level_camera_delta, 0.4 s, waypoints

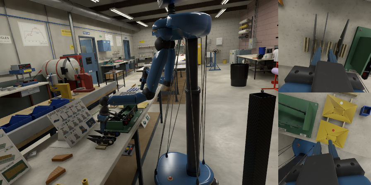R -10 431 1832, -33 94 -6, -17 0 99, 26. L -316 546 1122, -20 98 5, 27 0 96, 26. Base. Camera 1434, -2 25 97, 100 9 0

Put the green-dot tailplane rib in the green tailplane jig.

L497562490501500501500 B500500500
